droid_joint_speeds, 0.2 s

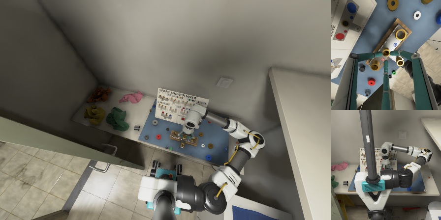R joints 89 45 -78 121 -88 99 77, 389 -107 964, 0 0 -100, -100 2 0, 26, tips 0 -19 199, 18 10 200, -16 10 199. Torso joints 322. Base. Camera 94 3 1831, 50 8 -86, 15 -99 0

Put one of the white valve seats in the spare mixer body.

[0.00, 0.00, 0.00, 0.00, 0.00, 0.00, 0.00, 0.85, 0.000, 0.000, 0.000, 0.000, 0.000, 0.000, 0.000, 0.000, 0.000, 0.000, 0.000, 0.000, 0.00]
